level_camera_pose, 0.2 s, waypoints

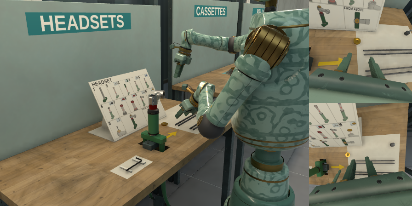R 119 302 1436, -27 96 8, 46 6 89, 28. L 130 465 1263, -44 72 54, 78 1 62, 51. Base. Camera 1349, 0 30 95, 100 1 0
R530575609473596508546506589028 L533616566456572554578501562051 B500500500

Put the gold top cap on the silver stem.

R534582620479597507559507580028 L524619575455572554577501564051
